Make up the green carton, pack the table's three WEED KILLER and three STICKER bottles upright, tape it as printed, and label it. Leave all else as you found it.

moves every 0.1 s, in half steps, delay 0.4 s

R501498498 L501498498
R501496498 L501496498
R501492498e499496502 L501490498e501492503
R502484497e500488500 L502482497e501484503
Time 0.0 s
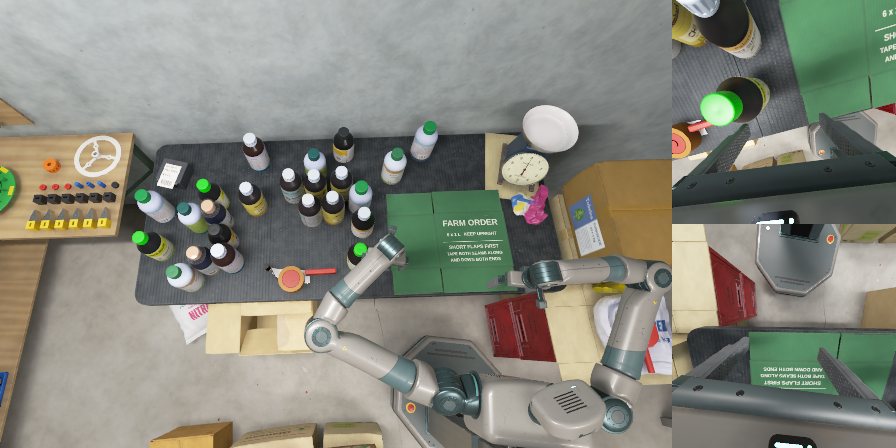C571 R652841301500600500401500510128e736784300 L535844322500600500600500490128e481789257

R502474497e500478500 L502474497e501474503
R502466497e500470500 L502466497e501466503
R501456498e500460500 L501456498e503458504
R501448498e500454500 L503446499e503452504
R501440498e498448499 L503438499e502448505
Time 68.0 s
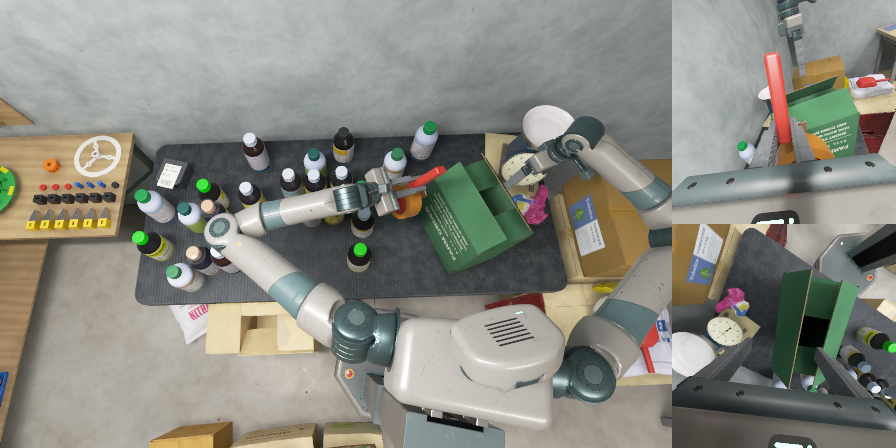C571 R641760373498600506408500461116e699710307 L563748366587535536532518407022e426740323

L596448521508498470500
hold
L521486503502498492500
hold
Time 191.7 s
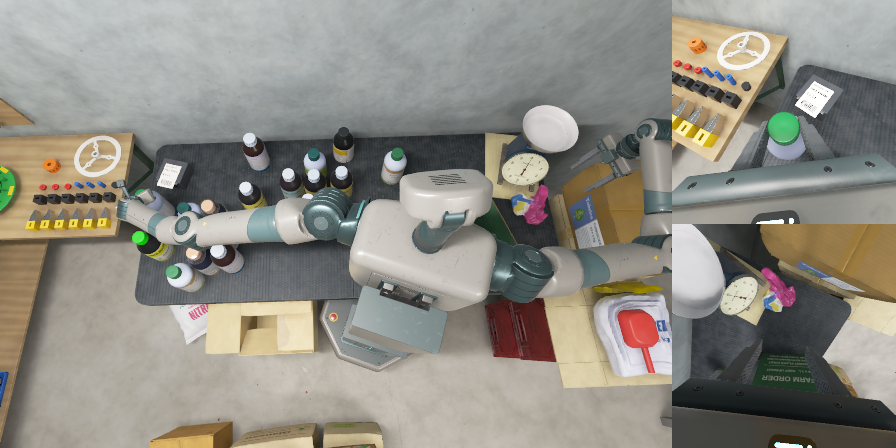C571 R702786385483598495526500403080e705736305 L294837394467578554585500553052e389753327

L503404495e485452446
L503376495e480430438
L503356495e480414438
L504342497e479400443
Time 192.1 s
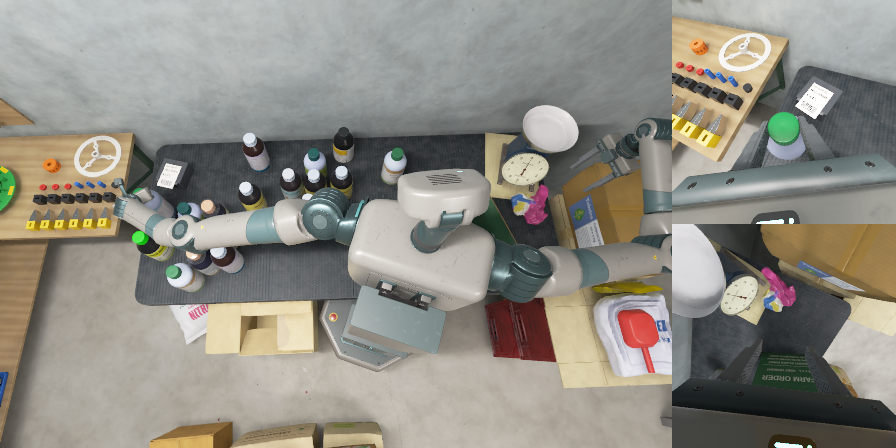C571 R702786385483598495526500403080e705736305 L293832395467578553585500553052e388750322

L505336498
L505336498
L505334498
L509336500
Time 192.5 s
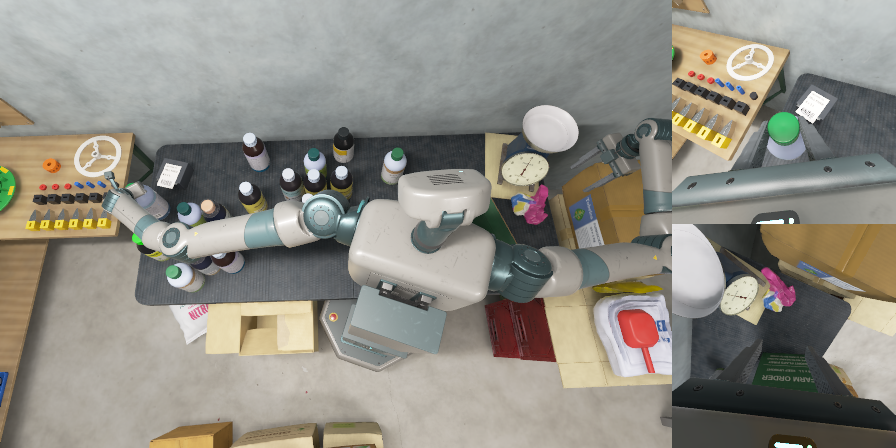C571 R702786385483598495526500403080e705735305 L293815394467578553585500553052e385738313

L514344503503502502500
L514382503
hold
hold
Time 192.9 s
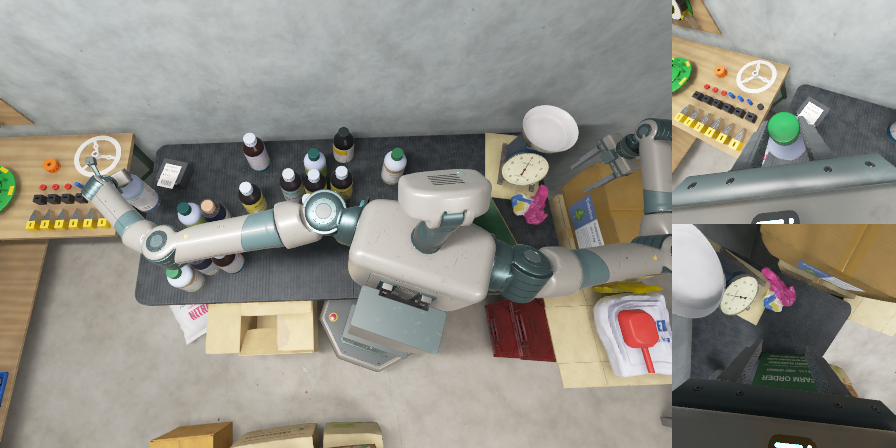C571 R702786385483598495526500403080e705736305 L293791394467578553585500553052e383724307

hold
hold
hold
L539470517500508500500
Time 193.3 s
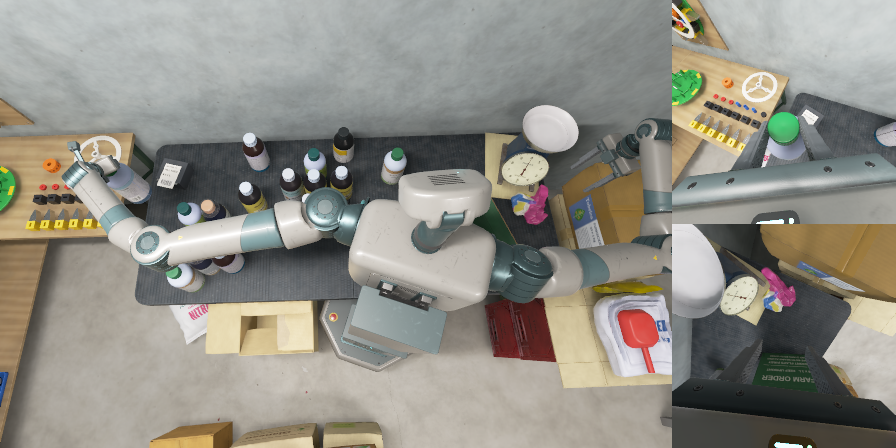C571 R702786385483598495526500403080e705736305 L295775395467578554585500552052e383717305

L573452541500514500500
L610448566500522500500
L628456578503526499500
L636468581503528499500
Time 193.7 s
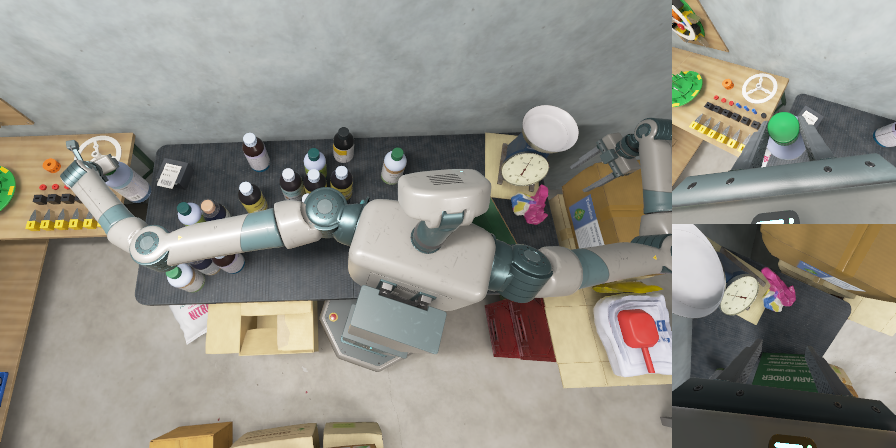C571 R702786385483598495526500403080e705736305 L295775395467578554586500552052e383717304

L639474580503530499500
L642478575502530501500
L644478571502530501500
L647476564500530500500
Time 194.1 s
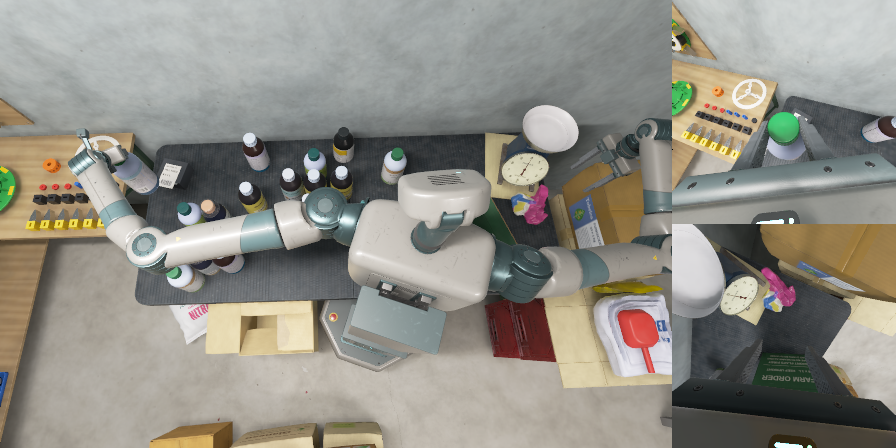C571 R702786385483598495526500403080e705736305 L310769406473578557590501543052e383712302

L649476561501530498500
L654476556501528498500
L654476552503528499500
L655476546502528501500
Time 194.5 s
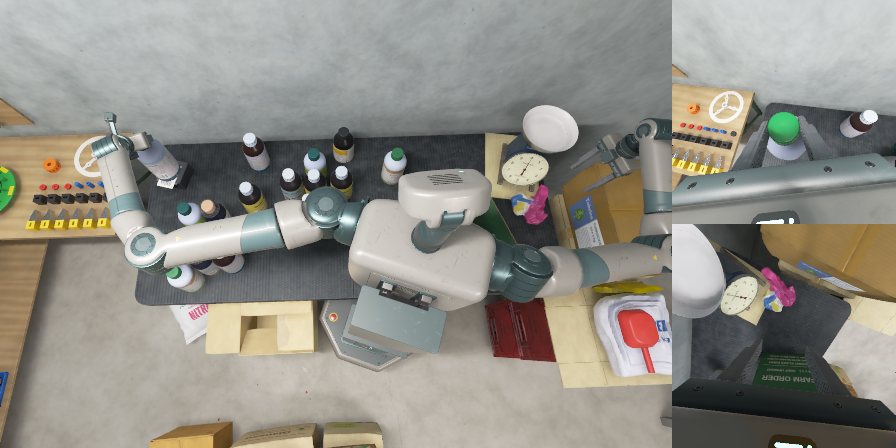C571 R702786385483598495526500403080e705736305 L331767418482578560596501528052e384710302

L657476540500530500500
L659476532501530498500e496498519
L659478527501530498500
L662476522503530499500
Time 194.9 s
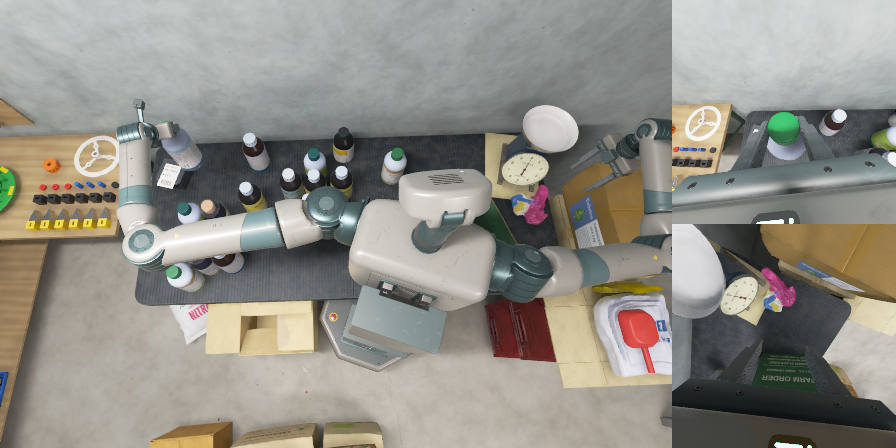C571 R702786385483598495526500403080e705736305 L354765428491578562599501514052e383707303

L661476519503530499500
L662476513500530500500e495494529
L663478508500530500500e495500538
L663478504500530500500e494502543
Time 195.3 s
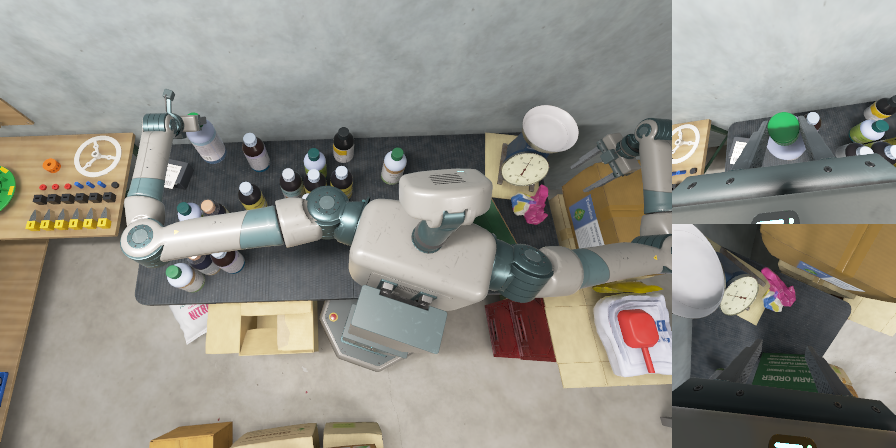C571 R702786385483598495526500403080e705735305 L378763433501578563600500498052e383706306

Re501496503 L662478501503528499500e494502547
L663478504501530498500e494502556
L662476510501530498500e493504570
L659476518501532498500e496504589
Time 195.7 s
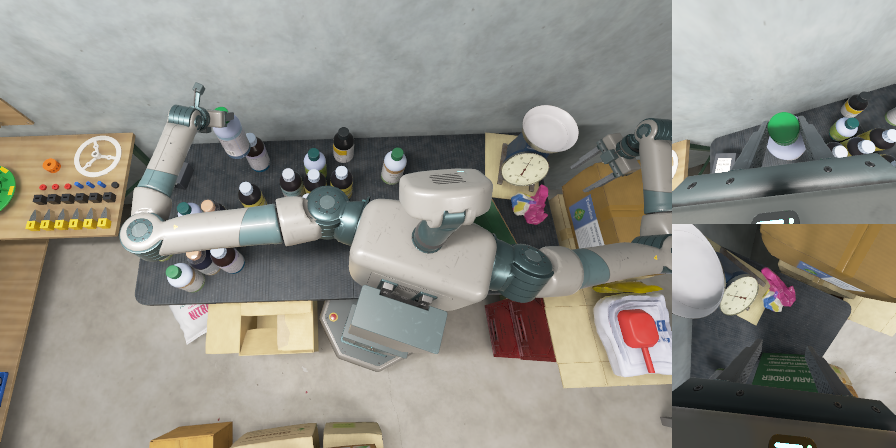C571 R702786385483598495526500403080e705735305 L402760437510578562599501483052e382706311

L657476526502532501500e497510604
L655476534503532499500
L655476539503532499500
L655476539501532498500
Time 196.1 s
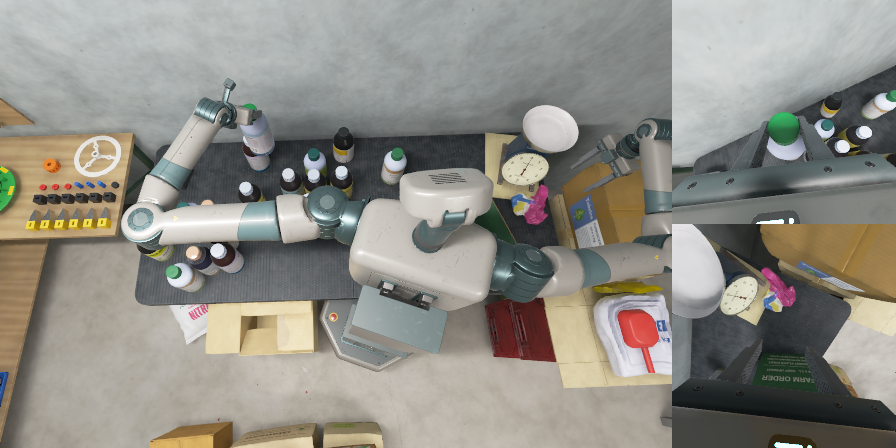C571 R702786385483598495526500403080e705735305 L427758438520578560595500468052e381706321

L655476534500530500500
L656476528500530500500
L658476524501532498500
L659474515501532498500
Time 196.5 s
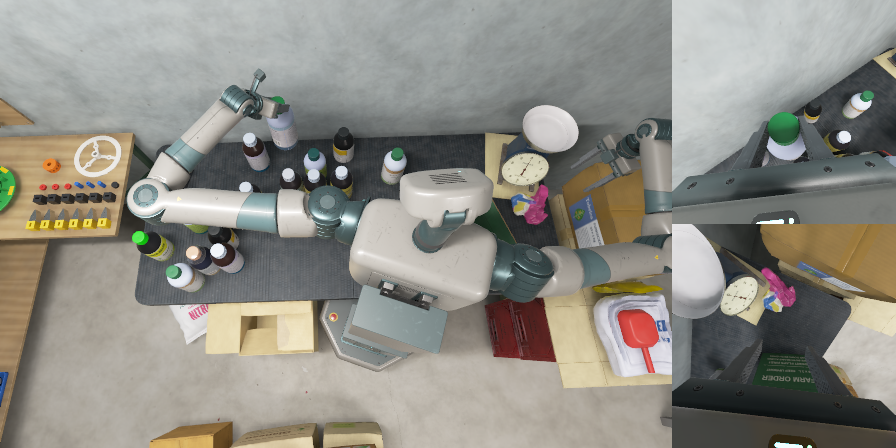C571 R702786385483598495526500403080e705735305 L450756444529578556588501452052e382708340

L660474509503532499500
L659474502503532499500
L659476495503532499500
L659476486501532498500e576508630
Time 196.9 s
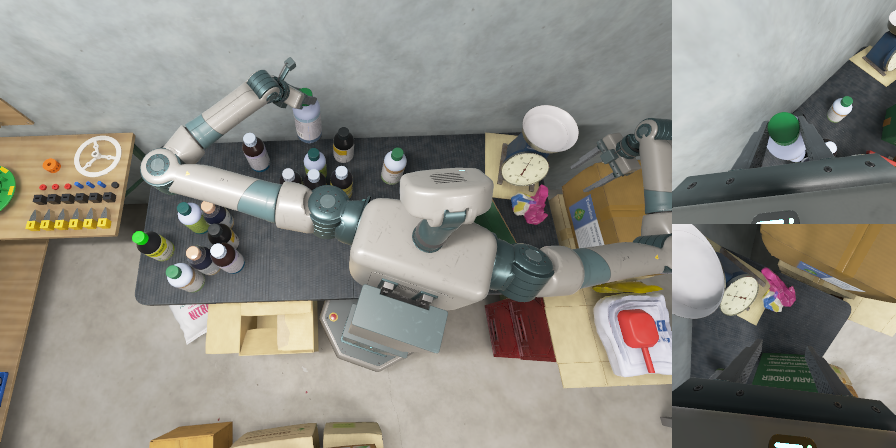C571 R702786385483598495526500403080e705735305 L474754450538578549579500439052e387710361

L659476479501532498500e583504627
L658476472501530498500e588500621
L656476463501530498500e596498615
L652476457501532498500e601498609
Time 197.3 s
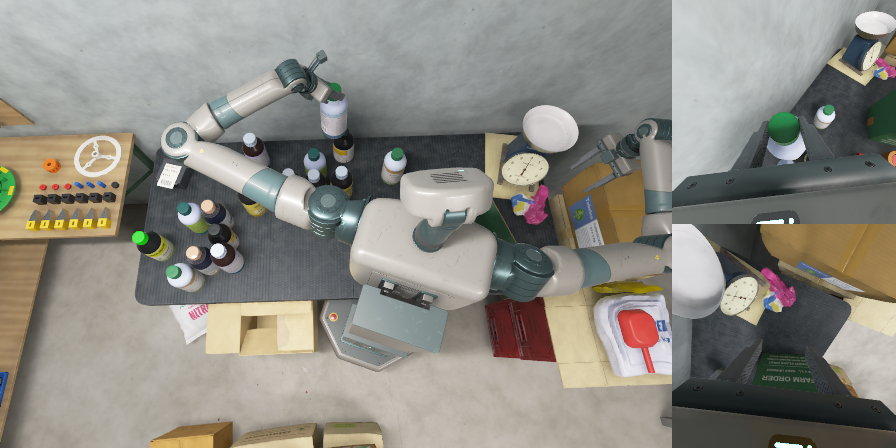C571 R702786385483598495526500403080e705735305 L499751451546578543568501426052e396712382

L650476449500532500500e604496604
L648478441500532500500e611494596
L646478435501530498500e614494591
L643478429501530498500e618492584
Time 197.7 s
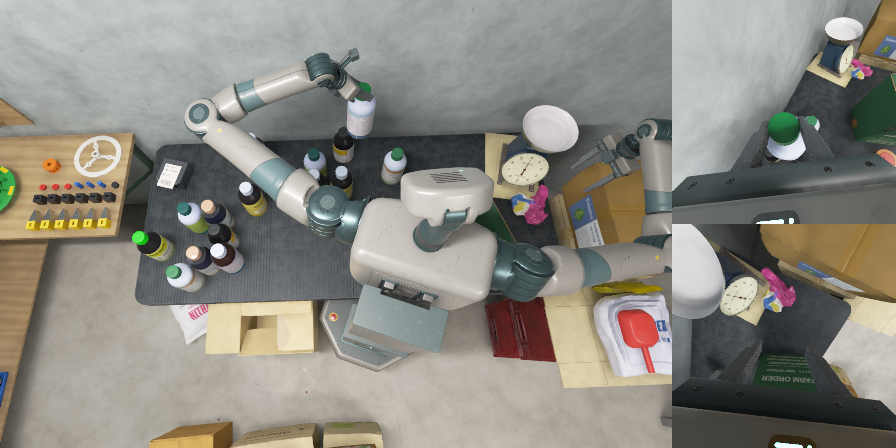C571 R703786385483598495526500403080e705735305 L523749448552578535555501416052e410712400

L640476422501532498500e622490577
L635476415501532498500e626488570
L630476408500532500500e627484564
L624476402501530498500e629488556
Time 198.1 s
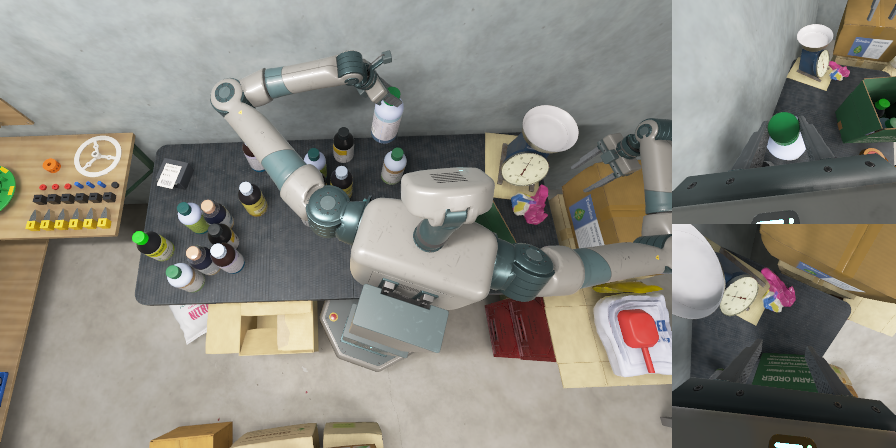C571 R703786385483598495526500403080e705735304 L546747439557578526540501408052e427711414

L620478395501530498500e626484550
L614478390499530497500e628486542
L610478385498532499500e632480535
L604478379498532499500e633482529
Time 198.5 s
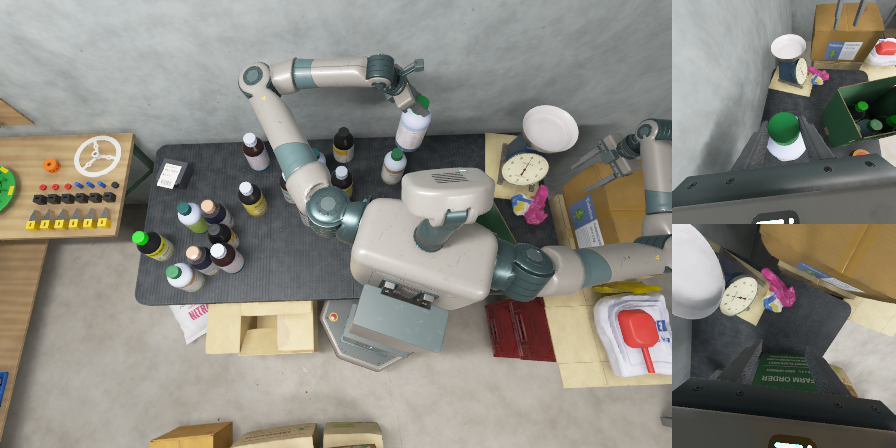C571 R703786385483598495526500403080e705735304 L567744427560578516525501403052e447709425

L597478376500530500500e634482522
L591478370501530498500e634484515
L584480366501530498500e633484508
L578482360501532498500e632482501
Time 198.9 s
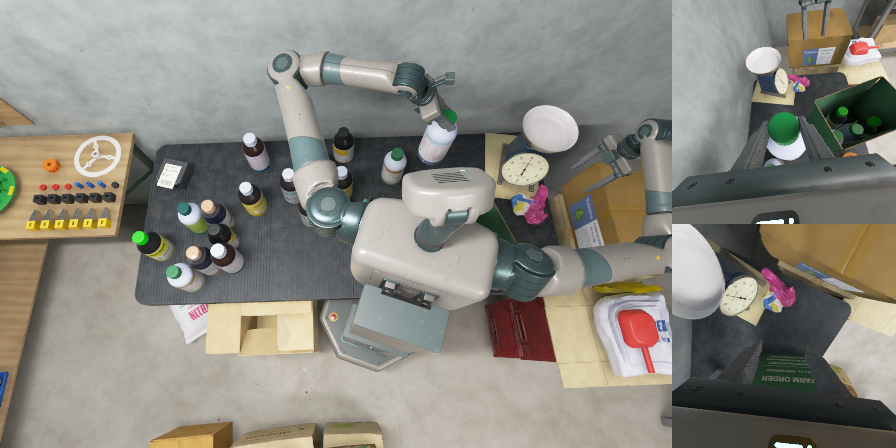C571 R703786385483598495526500403080e705735304 L586742411562578506508500400052e467706431

L573484357498532499500e628484496
L566488354498532499500e630486488
L562490352498530499500e632488482
L556492350501530498500e630488476
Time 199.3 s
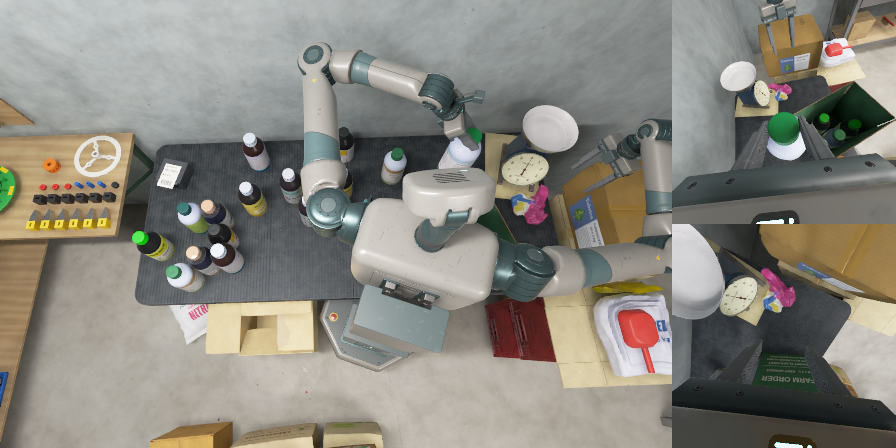C571 R703786385483598495526500403080e705735304 L601740392562578496493501400052e488703433

L556492350501530498500e631492470
L556492350501532498500e631492463
L558492351498532499500e631492454
L560492352498532499500e631496447
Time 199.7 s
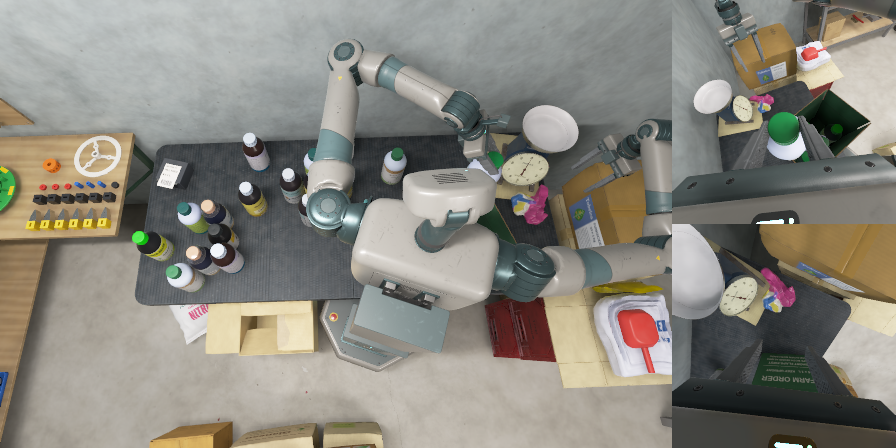C571 R703786385483598495526500403080e705735304 L612740370560578485476500403052e509701431

L562496356498532499500e626500442
L564514366498530499500e622516438
L562530386499526497500e607528440
L542530420e571528459
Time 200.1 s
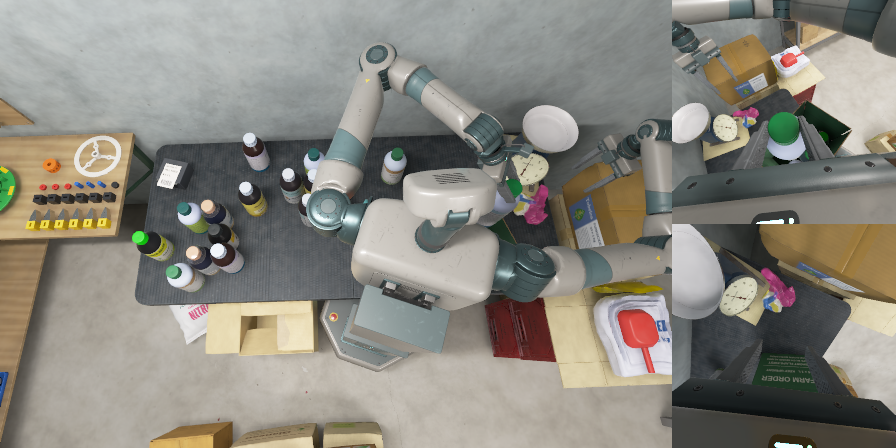C571 R703786385483598495526500403080e705735305 L622739347557579476460501408052e530699424

L523518455e538516478
hold
hold
hold
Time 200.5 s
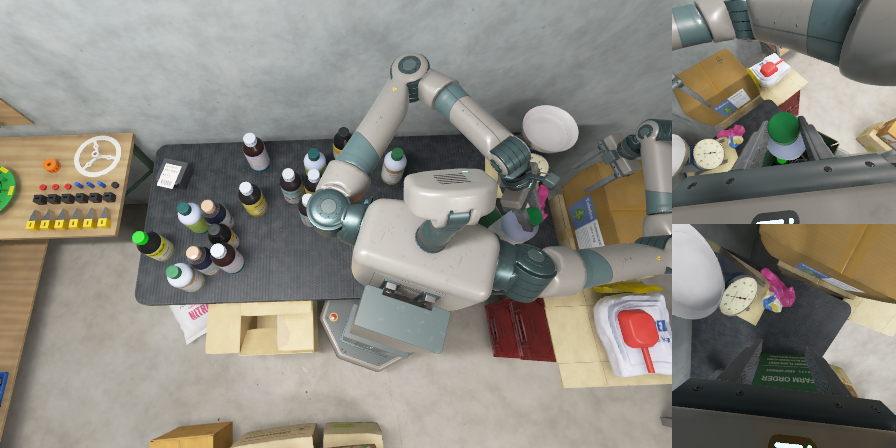C571 R703786385483598495526500403080e705735305 L633743327552578467447500415052e547702415

hold
hold
L497540496
L498586495
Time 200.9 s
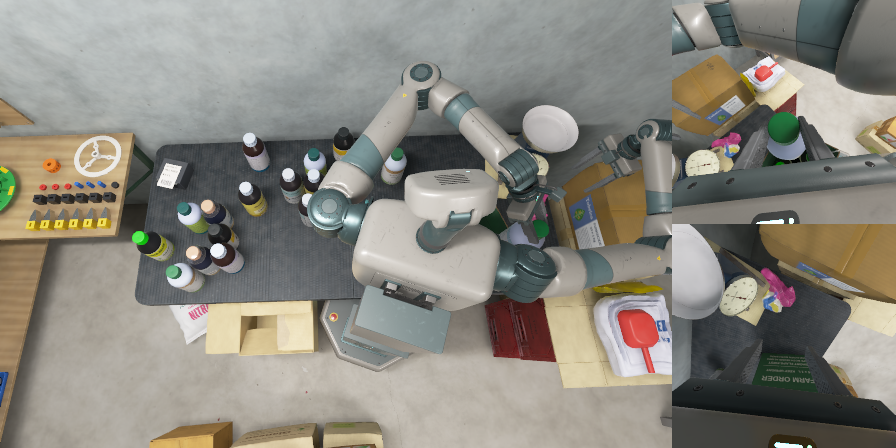C571 R703786385483598495526500403080e705735305 L635745324552578466445500417052e549702414

L498628492498502499500
L499642490
L498648492
L498650492
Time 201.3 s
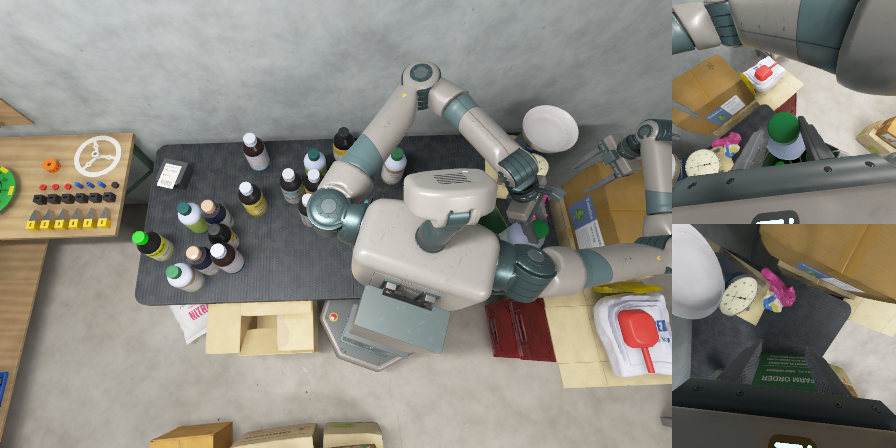C571 R703786385483598495526500403080e705735305 L635747324552578466445501417052e549705414

L494650494
L493650496
L492650498e484606484
L492650498e481602480
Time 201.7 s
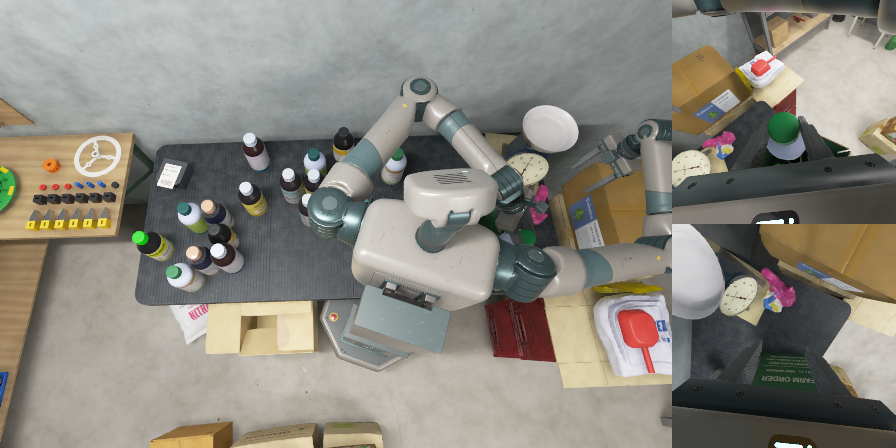C571 R703786385483598495526500403080e705735305 L636770323552578465444500417052e549723414

L494650499e480600478
L494650499e478598474
L494650499e477596471
L492644498e479588468
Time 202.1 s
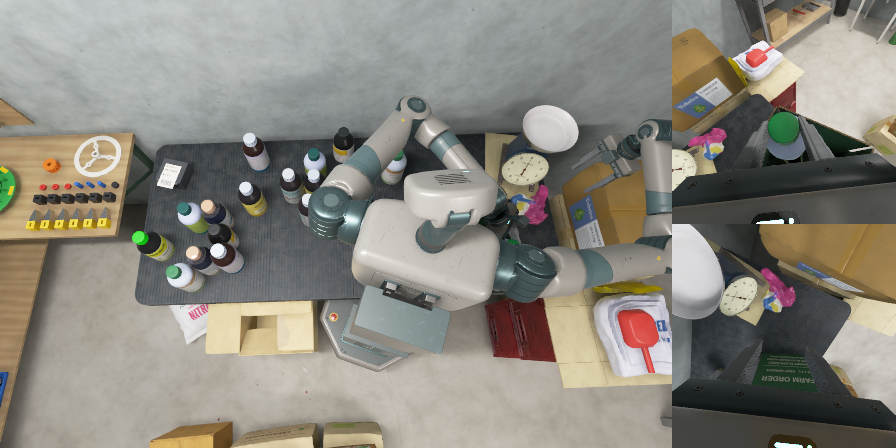C571 R703786385483598495526500403080e705735305 L636794322552578465444500417052e547740411

L492614498e483568472
L492578498e490544481
L494548499
L494532499
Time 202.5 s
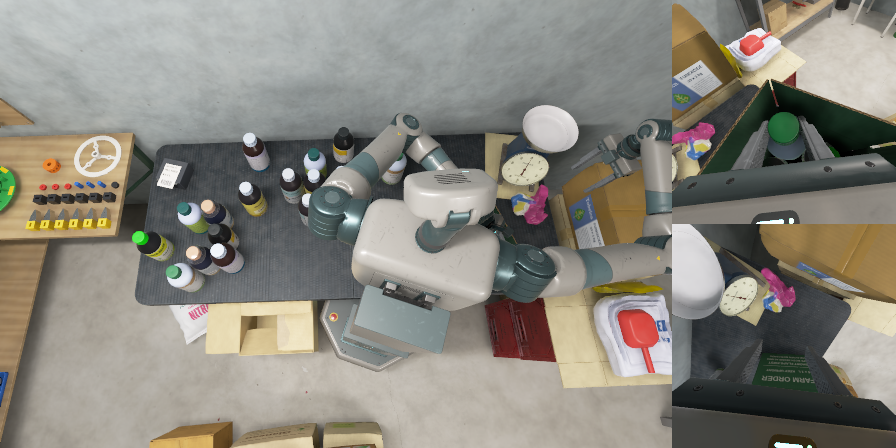C571 R703786385483598495526500403080e705735305 L636819322552578465444500417052e543756407

L496518500
L496512500500500500521
hold
L496502500
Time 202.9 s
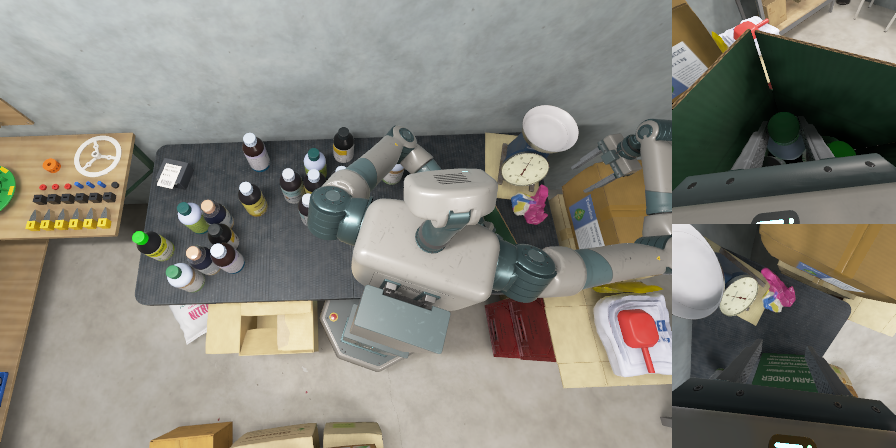C571 R703786385483598495526500403080e705735305 L636833322552578465444500417052e542763404

hold
hold
hold
hold
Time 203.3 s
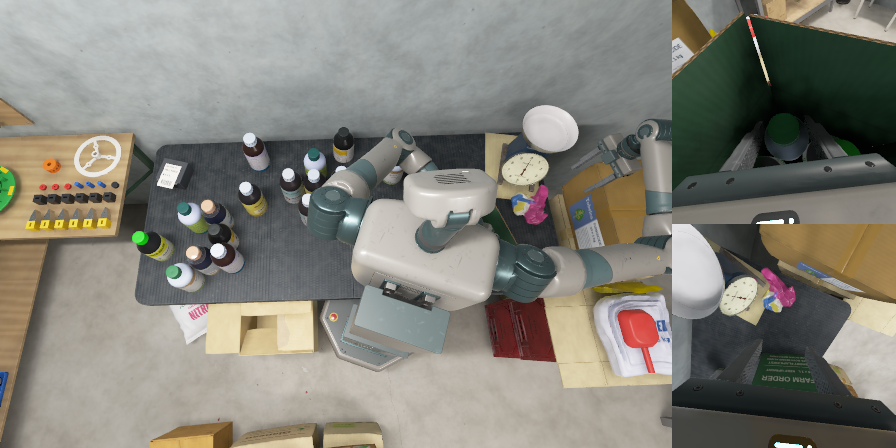C571 R703786385483598495526500403080e705735305 L636835322552578465444500417073e541763404

L495450502
L492404502
L491362504
L491348504e520402539
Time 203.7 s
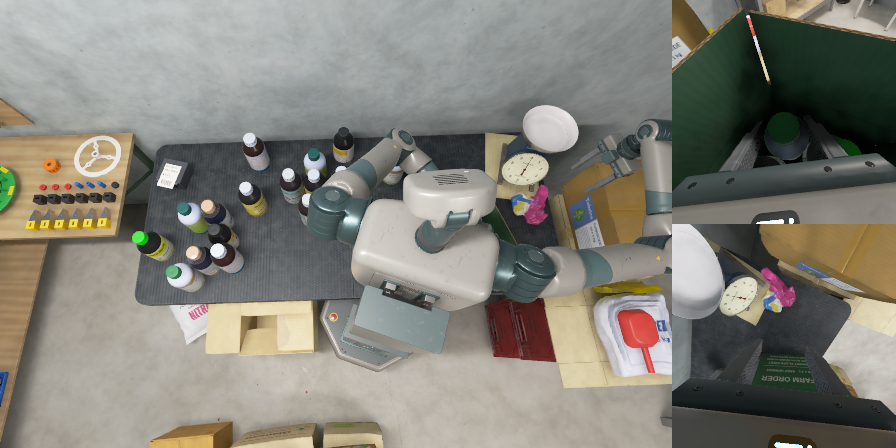C571 R703786385483598495526500403080e705735305 L636835322552578465444500417073e541764404

L491342504e521394537
L487342507502500501508e519386536
L470354520503500506500e508376539
L449372538507500516500e498366540
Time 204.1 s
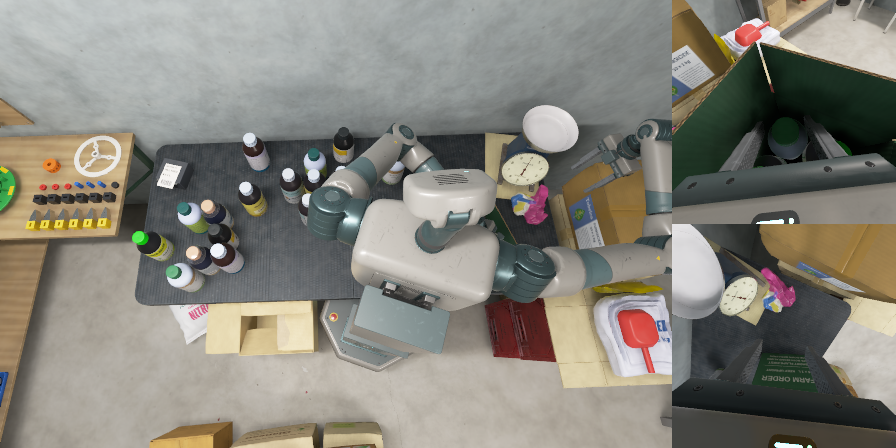C571 R703786385483598495526500403080e705735305 L635822323552578465444500417073e543754408

L420410565512502527500
L397446587516502537500
L381476603518502542500
L374490611519500545500
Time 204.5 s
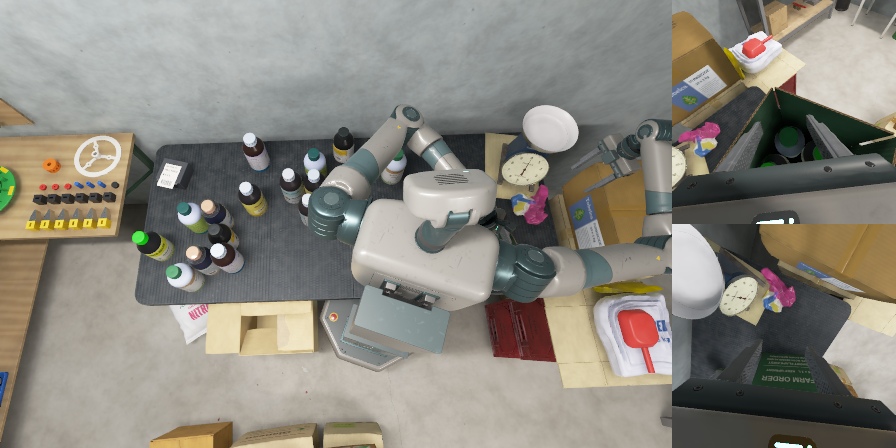C571 R703786385483598495526500403080e705735305 L633798325551579466445500417081e545736414

L372496614519498545500
L374498615518498542500
L375500618515496538500
L376500619514494533500e410448534
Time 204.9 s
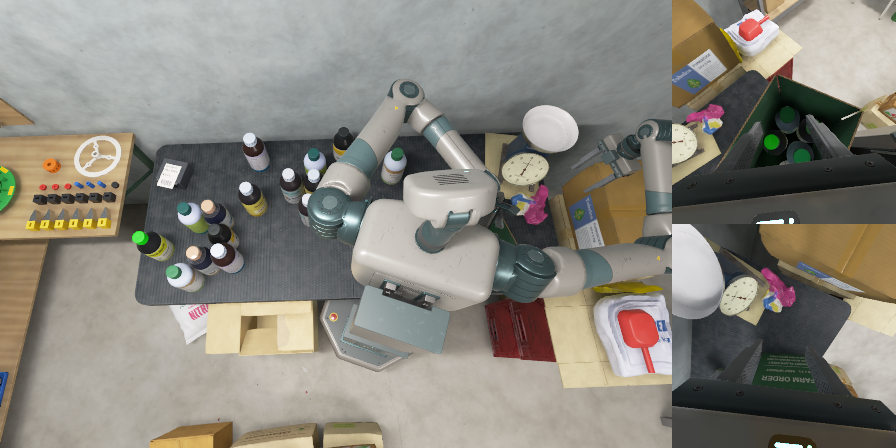C571 R703786385483598495526500403080e705735305 L618790338536589472444497417081e538718421

L378500620511490529500e402456532
L379502618510488526500e399462528
L378504615510486524500e391470526
L378504611508484523500e389476523
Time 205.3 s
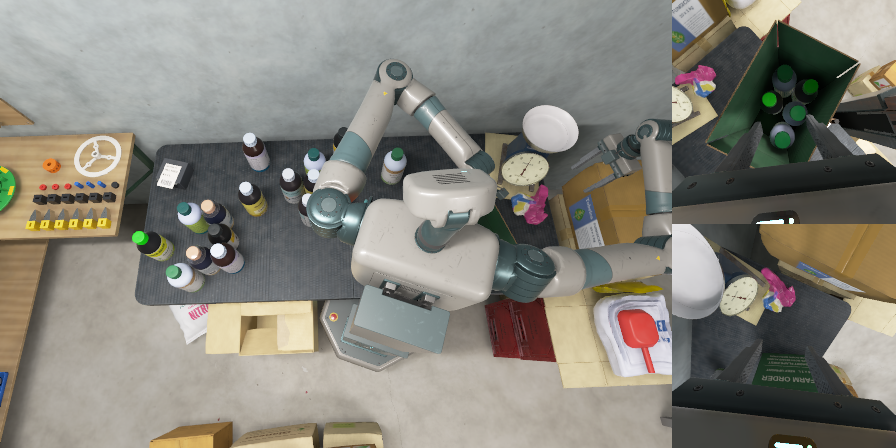C571 R703786385483598495526500403080e705735305 L600789356517597481447493416081e526708426

L375506609509484521500e387478517
L372510602509482521500
L366512597510480519500
L364514591510478519500
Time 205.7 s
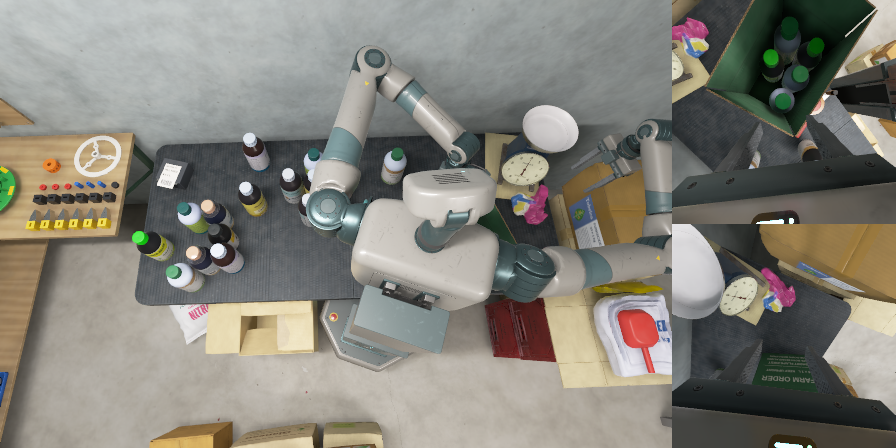C571 R703786385483598495526500403080e705735305 L582790374504599487453490412081e509703431

L360516587511476518500
L358516581511476518500e382492494
L354516577511474518500e381490488
L353516571512472516500
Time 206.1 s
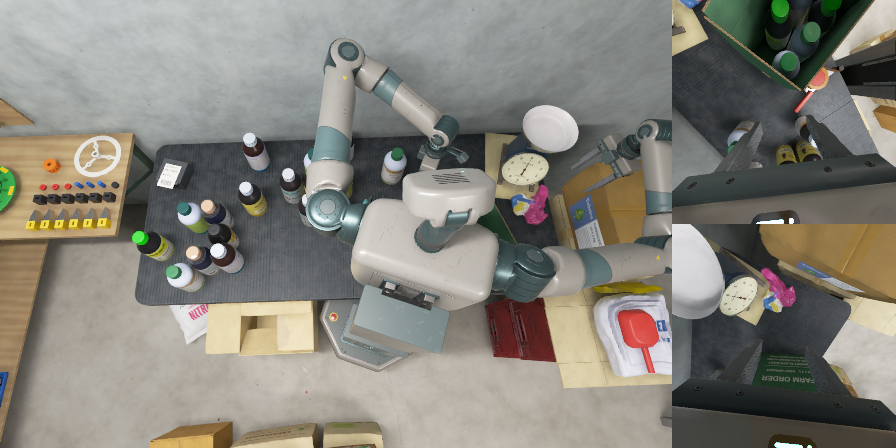C571 R703786385483598495526500403080e705735305 L563791390495599491463490408081e490700433

L349516565512470516500
L348518559513470514500
L344518553513468514500
L345516548515466515500e377502458
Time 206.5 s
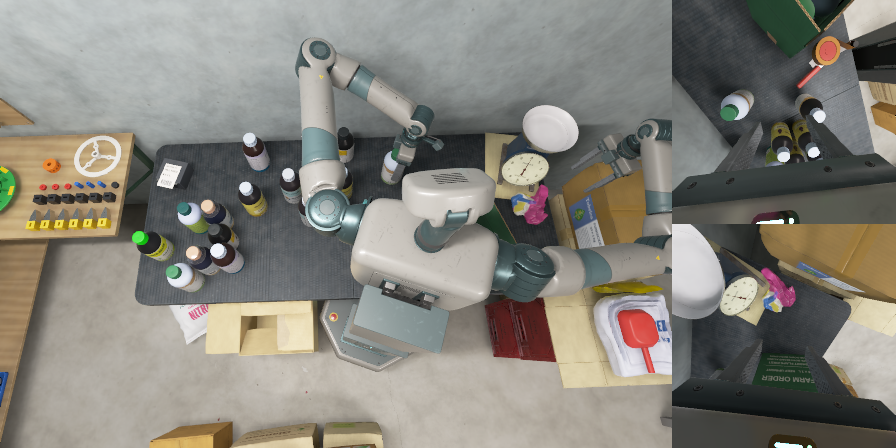C571 R703786385483598495526500403080e705735304 L541794403487599495477492403081e471699431

L344516541516464513500e379504450
L343516536516464513500e380504444
L340516528516462512500
L339516525516462512500
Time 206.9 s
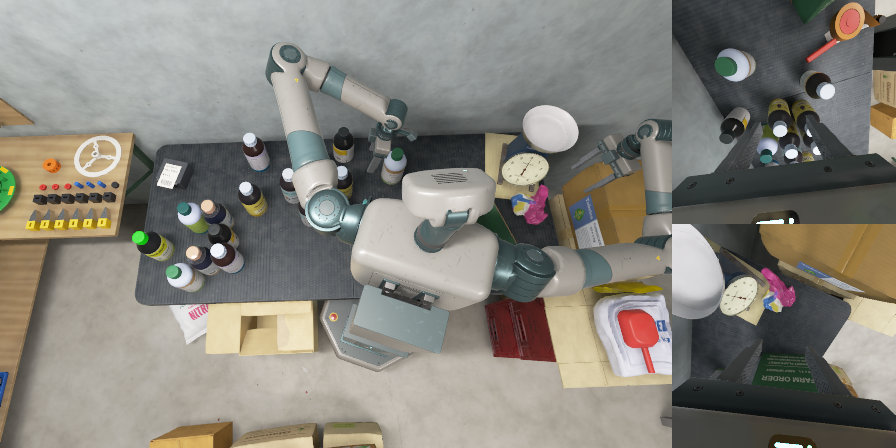C571 R703786385483598495526500403080e705735304 L518797412481598498493497400081e450700426

L339516518518460512500e370542416
L337518512519458511500e372544405
L338518508519456511500
L336516507522456510500
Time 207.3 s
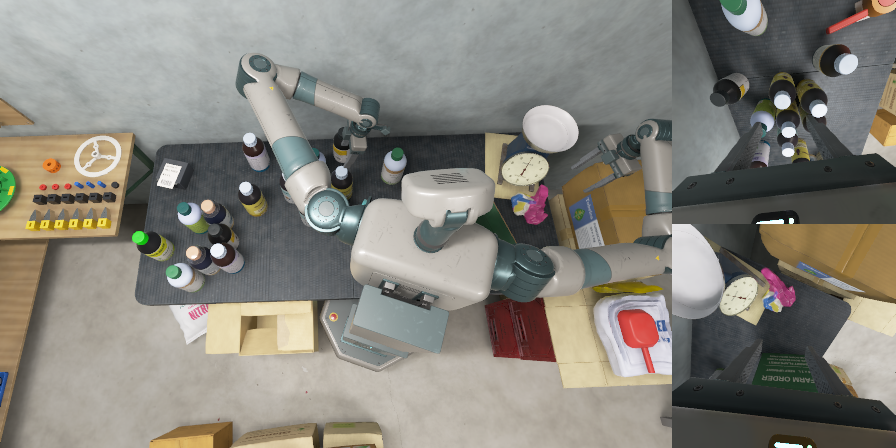C571 R703786385483598495526500403080e705735304 L495800418475597502513505401081e431701416

L339518501523454508500e392540382
L338516499523454508500e399538373
L339516497526452507500
L337516496526450507500
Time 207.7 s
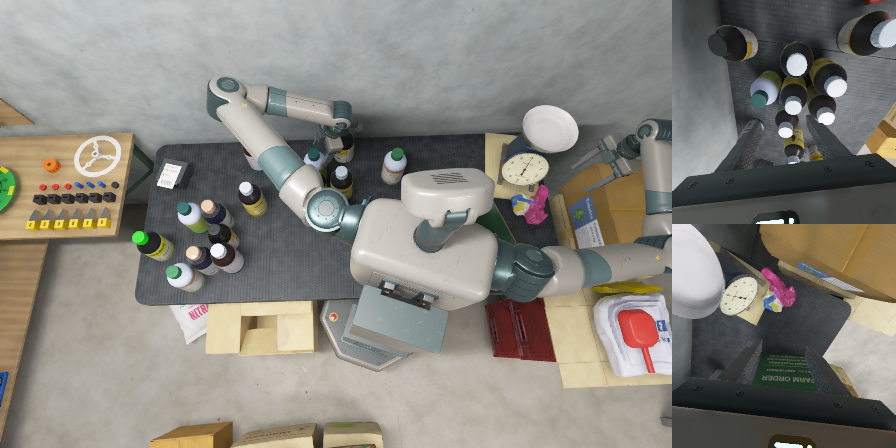C571 R703786385483598495526500403080e705734304 L470802420469595505534516407081e411708400

L339516501527448506500
L340516507528448507500
L340516516529448505500
L342516524531446506500
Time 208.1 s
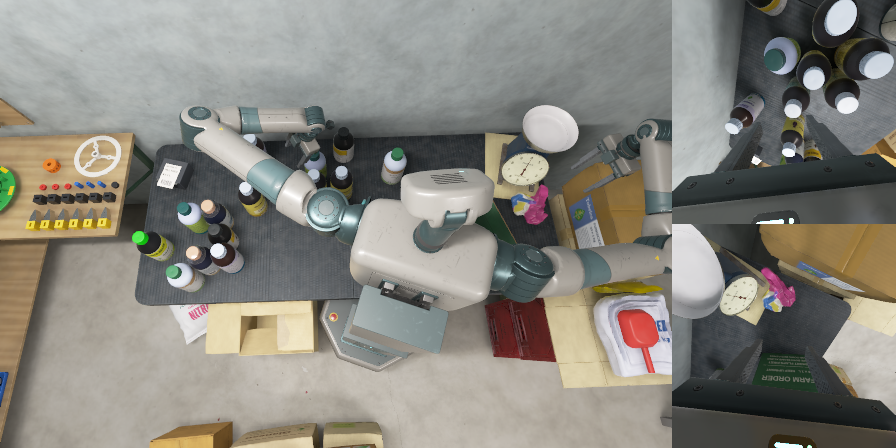C571 R703786385483598495526500403080e705735305 L445805421464593508555528421081e395713380

L342516533532444504500
L344516537533444502500
L345516539536444502500e487510449
L343514538536444502500
